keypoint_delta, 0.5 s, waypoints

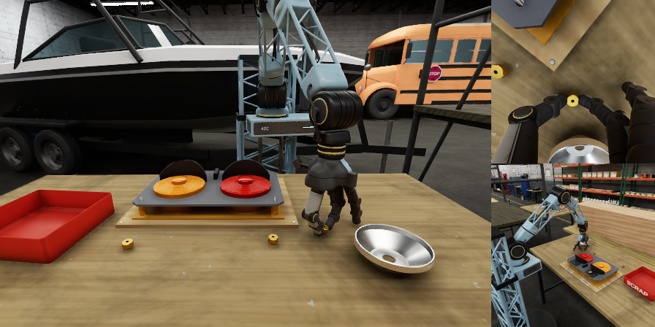R 190 334 528, 0 100 -1, 80 0 60, 17, tips 0 -22 175, 30 95 176, 0 18 177, -30 94 176. Base. Camera 341, 0 31 95, 100 1 0

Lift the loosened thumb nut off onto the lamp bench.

R500500500495500499505500501t500499500i500500500m500501500r500500500 B500500500
